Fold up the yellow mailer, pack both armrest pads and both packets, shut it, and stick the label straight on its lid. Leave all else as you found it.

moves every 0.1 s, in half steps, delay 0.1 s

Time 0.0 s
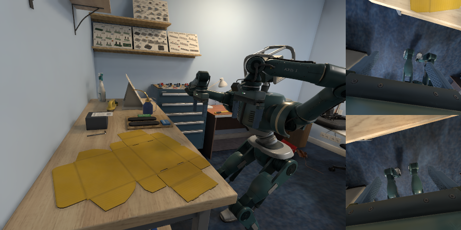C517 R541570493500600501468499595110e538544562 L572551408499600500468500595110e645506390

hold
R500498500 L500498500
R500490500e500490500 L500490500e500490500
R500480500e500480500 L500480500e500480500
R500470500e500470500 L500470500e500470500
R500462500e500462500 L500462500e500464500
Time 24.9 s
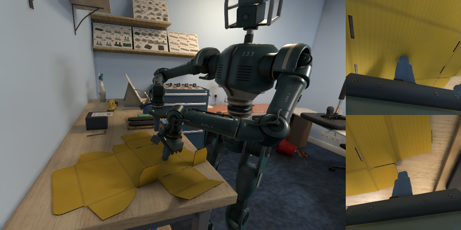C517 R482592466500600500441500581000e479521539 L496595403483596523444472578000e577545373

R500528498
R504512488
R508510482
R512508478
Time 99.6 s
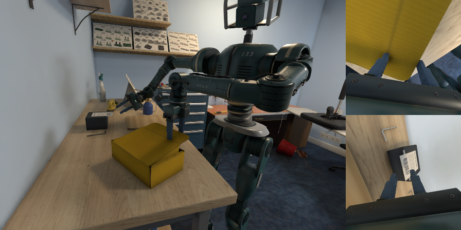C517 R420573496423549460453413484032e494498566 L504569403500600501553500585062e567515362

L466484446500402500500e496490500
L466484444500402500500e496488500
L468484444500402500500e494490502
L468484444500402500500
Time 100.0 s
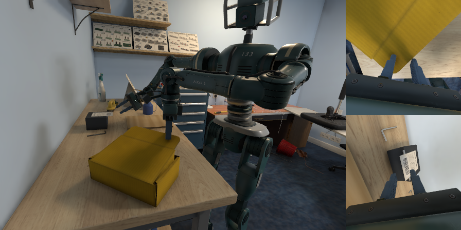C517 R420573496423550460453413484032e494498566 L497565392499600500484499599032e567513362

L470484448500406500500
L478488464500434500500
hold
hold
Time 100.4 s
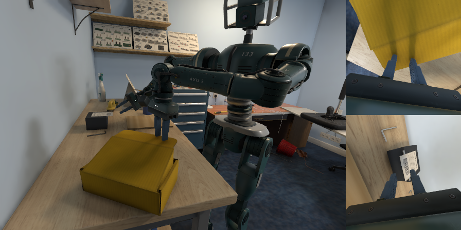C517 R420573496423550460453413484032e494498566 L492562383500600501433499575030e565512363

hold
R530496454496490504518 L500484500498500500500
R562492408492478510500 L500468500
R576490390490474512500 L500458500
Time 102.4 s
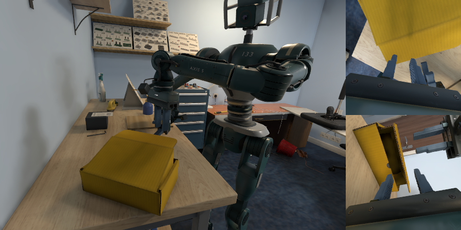C517 R486563404471505404499400495050e486543528 L492553383499600500433500575030e564508363

R500500502500500500500
R498500498500500500468
R494502482
R490504464498500500500
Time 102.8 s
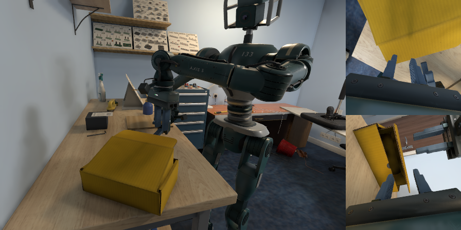C517 R486563403471505404498400495041e486544528 L492553383499600500433500575030e564508363

R488504456
R486504456
R486502458
R490504460498500500500
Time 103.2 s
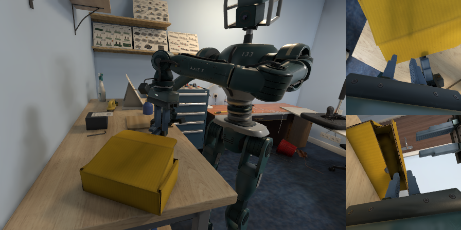C517 R483564394471504404499400496018e486546520 L492553383499600500433500575030e564508363

R494502474
hold
hold
R500500502500500500482
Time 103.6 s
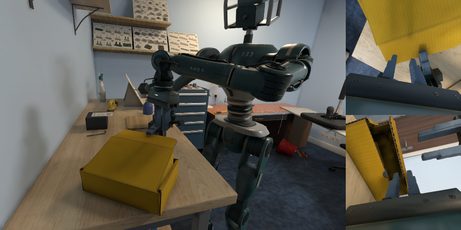C517 R482564389471503404499400497018e487548515 L492553383499600500433500575030e564508363

hold
hold
hold
hold
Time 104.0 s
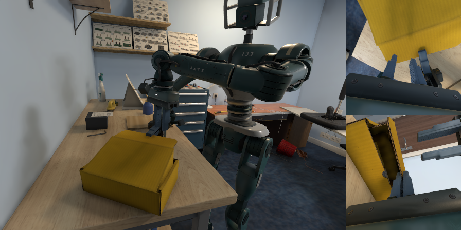C517 R482564390471503404499400497002e487548515 L492553383499600500433500575030e564508363

hold
R500502504 L498500500502498500540
R506502522 L488502498504490502540
R512502544 L478502496506482502540
R516502554 L474502494506478502540
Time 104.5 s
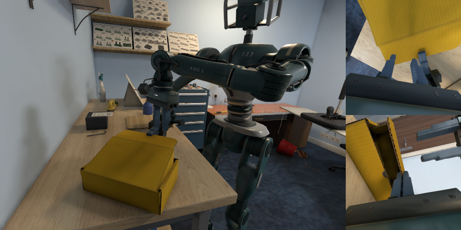C517 R482564391471503404499400497002e487548517 L491553383499600501431498572040e564508364

R518502556e500484550 L474502494506476502536
R518500554e500482548 L474504494508476504500
R518500554502498502500 L474502494508476504500
R516500554 L474502494506476504500
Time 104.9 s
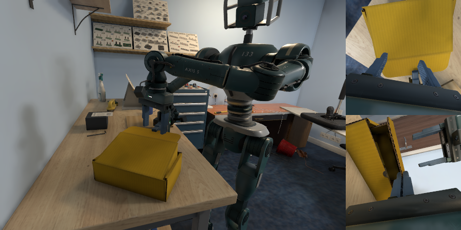C517 R486564403471503404498400497002e488545527 L485554381497600506420494559076e561508366

R516502554 L472502494506476504500
R516502554 L472502494508476502500
R518502554 L472502494508476502500
R518500554 L474502494506476504500
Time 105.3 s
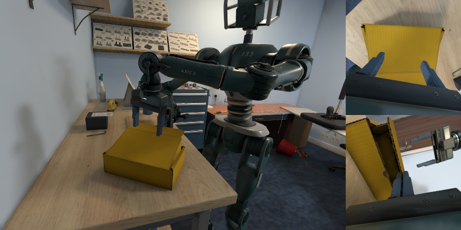C517 R489564415471504404499400497002e490542538 L480555380493599511410489543085e558508370

R518500554 L476502494506478504500
R516500554 L484502496504488502500
R516502550
R510502532
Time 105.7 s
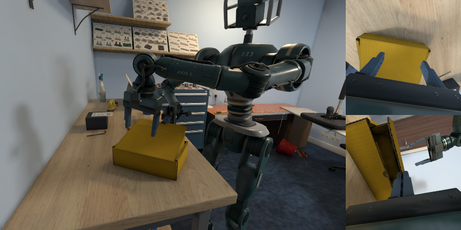C517 R493564427471504404498400497002e492536548 L475555379490599514405486529085e555508373

hold
hold
hold
R500500500500500502516 L500554498500498500500e504522502
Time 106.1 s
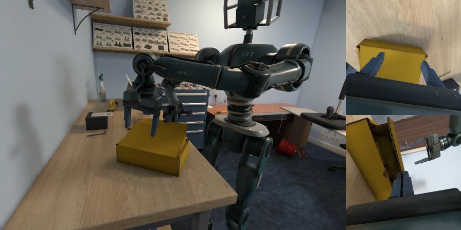C517 R494564431472503404498400497002e492534551 L475555379489599514405486529085e555508373

R500502506500500500495 L500604498e504542508
R506510544502500494500 L500606500500498500500
R506520580506502482500 L500578504
R482544574516512454500 L502560506
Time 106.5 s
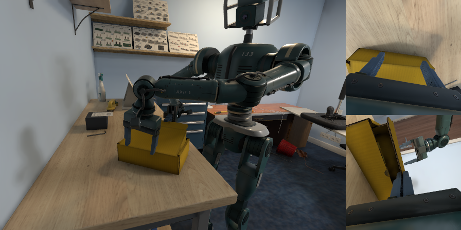C517 R495565437472505404496400496002e493532553 L475573378489599513405486528085e556514375

R452564544526522430500 L500552506
R448556522530526434500 L500536504
R464534514530526448500e474466490 L500518506
R472526516532526454500e468464482 L502510506
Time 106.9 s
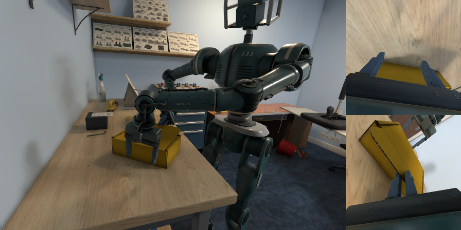C517 R487575445466534412455412483012e492522558 L475583380489599513405486528085e556520377

R472524516536528454500e468466478 L500508506
R476520514538530456500e468474470
R482516512538532456500e466480462
R486514514538534456500e466484458
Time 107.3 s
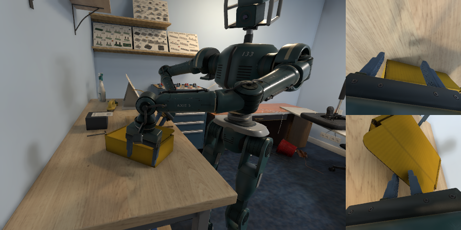C517 R482577447464562431430433476024e486515554 L476584381489599513405486528085e556521377

R490508512542540452500
R494502510548546448500
R506492504552552446500
R518482496554558446500
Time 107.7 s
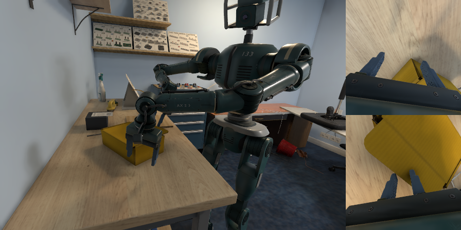C517 R480577450472589465408465484026e478513542 L476584381489599513405486528085e556521377

R536466480554564448500e460498366
R556456466552568452500e472496356
R492508504490488508500e506500528
R464528522e518506586
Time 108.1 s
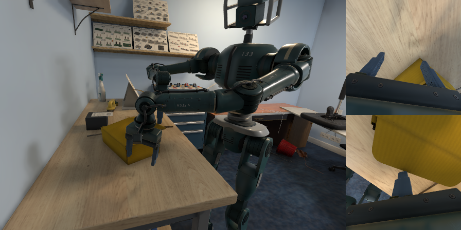C517 R487571445497600505402496518000e470513516 L475584381489599513405486528085e556521377

R484510522486480514500e510502544
hold
hold
hold
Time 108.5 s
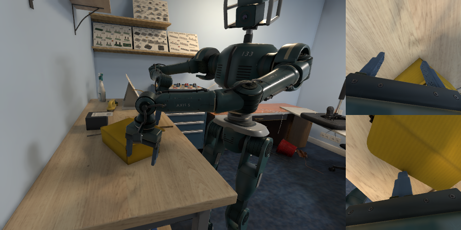C517 R483574448486598491401486502000e472514526 L476584380489599513405486528085e556521377

R526480484524532480500 L498500500
R552462466546558462500 L498502494502500500500
R542466466536542470500
R516486488
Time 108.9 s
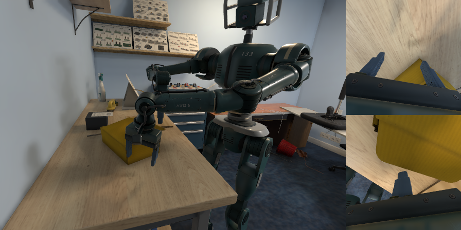C517 R489570444502599512403499525000e470515513 L475584380489598514405486528085e556521378

R502498504502502498500
R500500504 L500498502
hold
R502500500500504500500 L500494496
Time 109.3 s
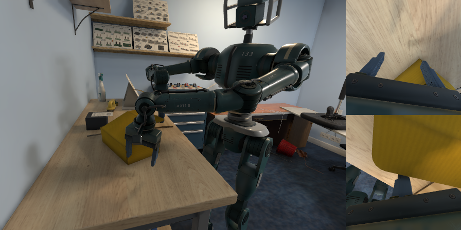C517 R490569444505599515404500528000e470515509 L475584380489598514405486528085e556521378

R504498512498530502500 L502462498
R508496522494558502500 L504428496
R510496526492570502500e502494550 L506414494500500498500
R510496526492570502500e504494550 L506414494
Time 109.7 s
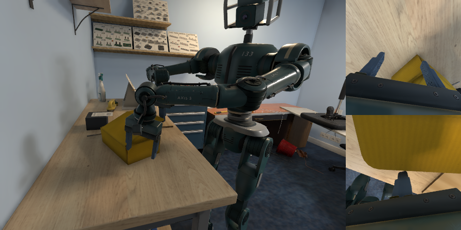C517 R491568447507599511416500554000e470515513 L476574379489598514405486528085e557518375

R504496528492562502500 L506414496
R494496534492548500540 L506418494
R472498546490512500540 L504448498
R450500558486474502540
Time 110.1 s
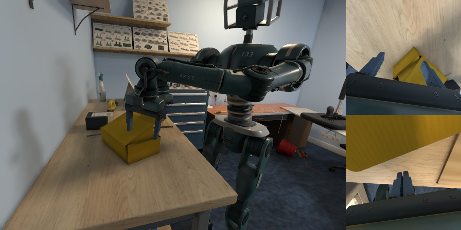C517 R491567454509600501444504583007e471514525 L477556378489598514405486528085e557510371

R434502568486448502540
R426502574486434502540
R424504574484428502540
R424504574484428504500
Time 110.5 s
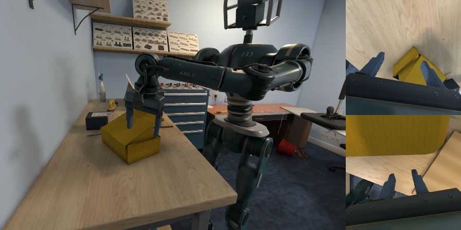C517 R476568469509599493416511553043e478509544 L477555378490598514405486528085e557509371

R424502572484428504500
R424504568486428504500
R424506546486432504500
R424512516486438504500
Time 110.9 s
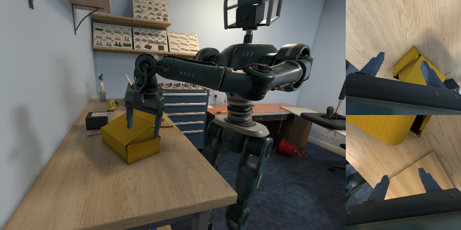C517 R460569483513598487401513503069e486504557 L477555378490598514405486528085e557509371

R422520478488446506500e466518452
R420524448490452506500
R420526428492456506500
R422530418492458506500
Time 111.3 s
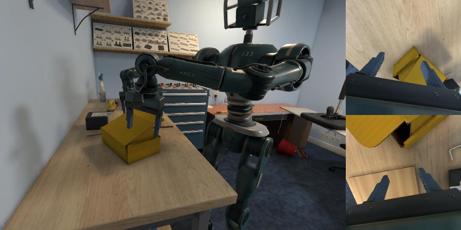C517 R443573477516597483407509463069e480507548 L477555378490598514405486528085e557509371

R420530414490458506500
R424530416490458508500
R442526422492466508500
R466522432496474506500
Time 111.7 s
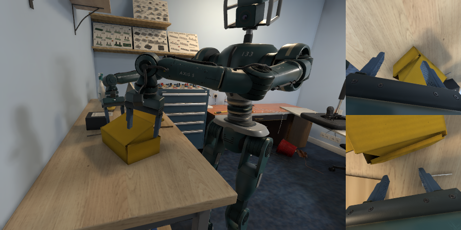C517 R426580460518597481423502437069e471515524 L477555378490598514405486528085e557509371

R498518446498486504500
R522514454500494502500
R532508452500492502500e498500480
R534502442500488502500
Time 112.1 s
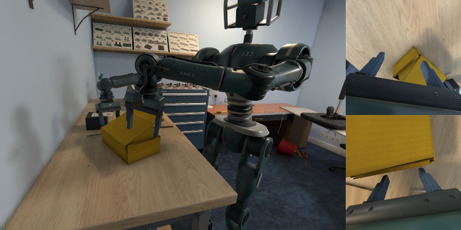C517 R427583449518597482429500429069e470518510 L477555378490598514405486528085e557509371

R532498440500484500500
R532500444500482500500
R532500448500484500500
R534500450500484500500
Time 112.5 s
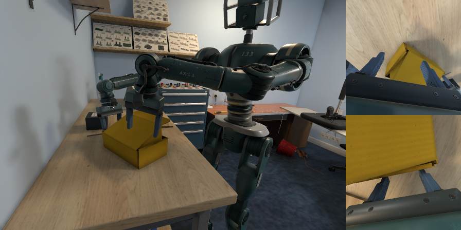C517 R433583437520597484438500422069e471518503 L477555378490598514405486528085e557509371

R534500452500482500500
R536500452500482500500
R536500452500484498500
R538500454500484498500
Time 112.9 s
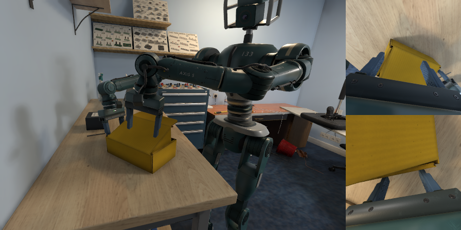C517 R440583426521597487448500414069e472518495 L477555378490598514405486528085e557509371

R540500456498484500500
R542500456498484500500e506496472
R544500458500484500500
R540498462500484500500
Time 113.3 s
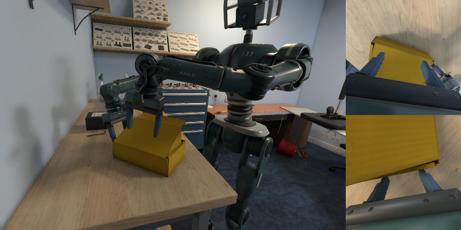C517 R449583417523597489459500409070e473519488 L477555378490598514405486528085e557509371

R526500478500490500500
R510500492
hold
hold
R466480512500502500460
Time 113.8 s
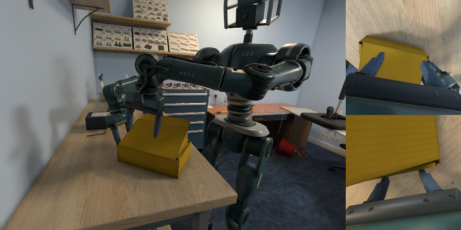C517 R454583413524597491464500407069e474519484 L477555378490598514405486528085e557509371

R438462526502508500460
R460460552506522500460
R502470574508534500460
R522472592510542500460 L496514500500502502500
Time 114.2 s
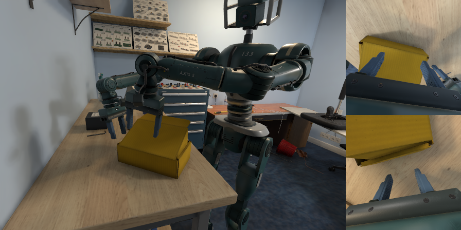C517 R446577418523597491457501410048e473515487 L477555378490598514405486528085e557509371

R530470602512548500461e486484626 L490546500498506506500
R534468608514552500500e496478626 L484572498498508508500
R538468610514554500500e506476620 L482578498498508508500
R542470598514556500500 L486570500498506506500
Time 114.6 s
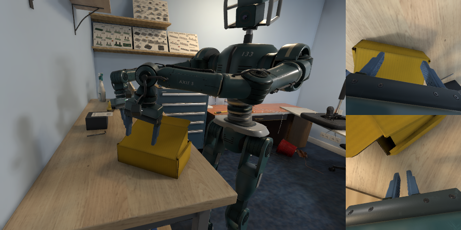C517 R452571440519598492429508430012e469513514 L475564378487598514407483531085e557513372

R548472574516558502500 L494560502
R558476544520560504500 L498552502500500502500
R570480514524564508500 L500548504
R578484492526566510500 L502538504
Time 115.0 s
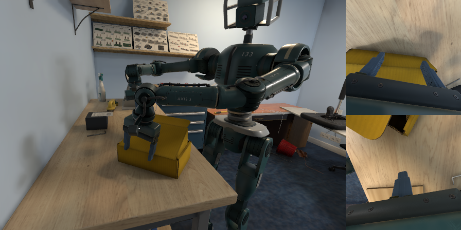C517 R462565456513599496406511467000e472509531 L473578378485598514408481534085e556519376

R584484478526568510500 L504526508
R584486470526564508500 L504514508e504502496
R578488462524554506500
R570492452522540504500 L500500500
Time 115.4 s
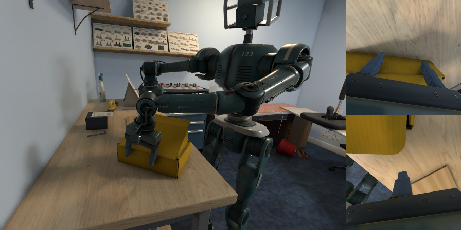C517 R479561452506599511402505517000e470509521 L474584380485598514408481534085e557522377

R560496440520520498500e494488398
R542498446514506496500e498476414
R520498470e500482458
R504500494502500498500e500496492
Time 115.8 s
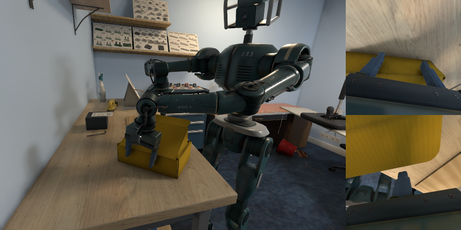C517 R492560441508597524406500534000e469507501 L474584380485598514408481534085e557522376

hold
hold
hold
R498508492 L502500504
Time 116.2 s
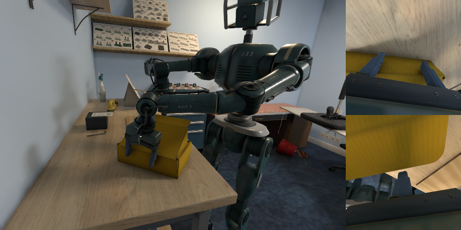C517 R492560441509596525406500534000e469506500 L474584380485598513408481534085e557521376

R496516486 L504500508
R494516480
R492512476
R490514474496500502500
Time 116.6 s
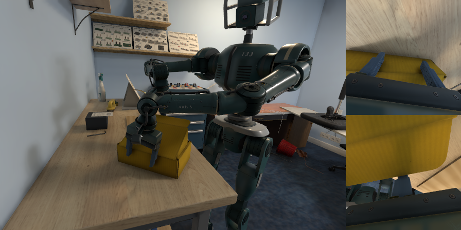C517 R492562438509596525406500535000e469508497 L475584381485598513408481534085e558522376

R490520472492500504500
R490526470488500504500
R490530470486500504500
R488532470484500506500
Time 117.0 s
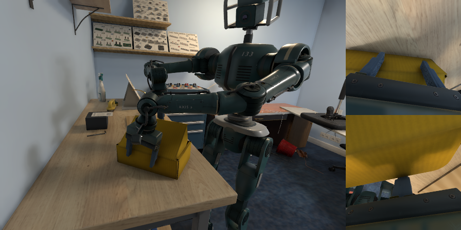C517 R490566433507598520406500535000e470510495 L475584380485598513408481534085e558522376

R488530466482500508500
R488526466480500508500
R488522468482500506500
R490514472486500506500
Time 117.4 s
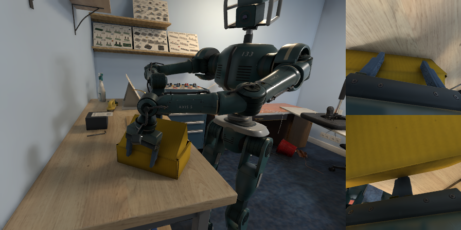C517 R487573426503600508406500535000e470513495 L475584380485598513408481534085e558522376

R492508478488500504500
R494502486
R498500494
hold
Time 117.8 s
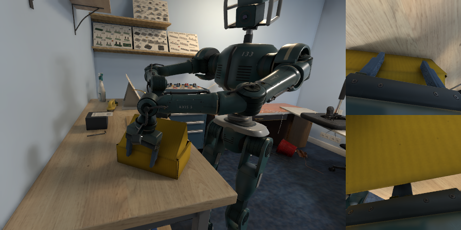C517 R486575422500600500406500534000e471514495 L475584380485598513408481534085e558522376

hold
R496502492488500506500
R494502484476500510500
R494508490476500508500
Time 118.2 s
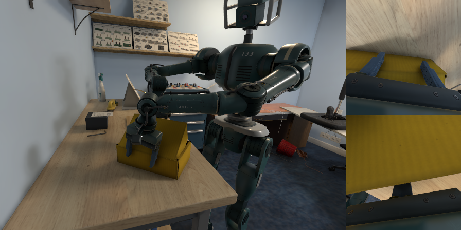C517 R485575421497600494406500535000e470514496 L475584380485598513408481534085e558522376

R498516496484500506500
R498530500
R500538500498500502500
R500532500
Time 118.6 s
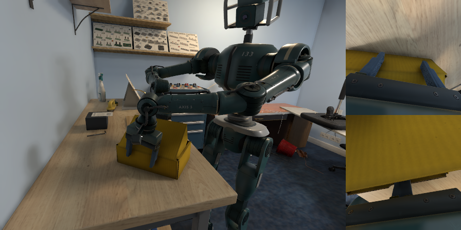C517 R485579420494598483406500535000e470517501 L475584380485598513408481533086e558522376

hold
hold
hold
L500496494
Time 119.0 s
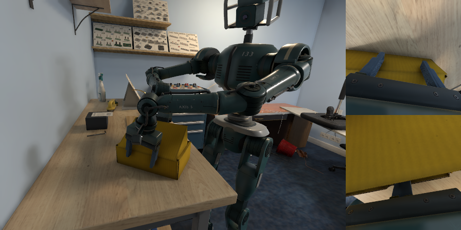C517 R485581420493598481406500535000e471518502 L475584379485598513407481533086e558522376

L502488480502500500460
R498506498 L514460476500500504460
L530434480498500508460
L538428488498500510460
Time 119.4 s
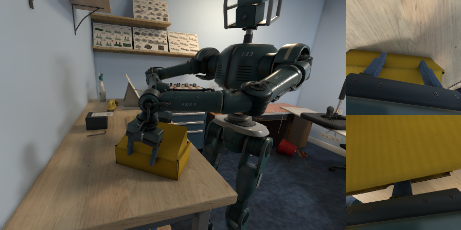C517 R485581419493598482406500535000e471518502 L477578376483598513408479533072e560521372

L538438498498500508460
L544454512500498506460
L548466524500498506460e550496460
L552474530500500506460
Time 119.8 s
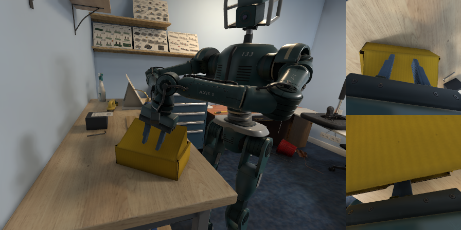C517 R485581419493598482406500535000e471518502 L486566377476596511409474532036e571519360

L552476532500500506500
L550482532500500504500
L544490532500500504500
L532510530
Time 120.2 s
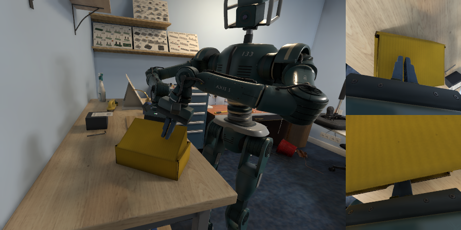C517 R485581419493598482406500535000e471518502 L497561384472595510410470532001e581520354

L518528524
L508532518
L504528512
L502526512
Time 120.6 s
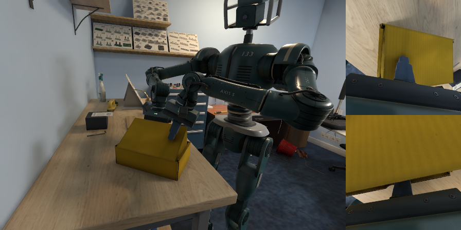C517 R485581419493598482406500535000e471518501 L500565388470595510411469532000e585523353

L504536514502500498500
L504538512
L502526506
L500518502
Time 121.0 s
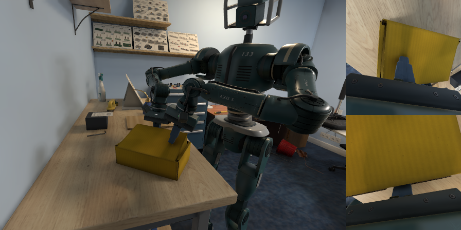C517 R485582420494599484406499535000e471519501 L501570390471595511411469532000e585525354

hold
hold
R502470504e494480506
R504438512500500500532e490466512
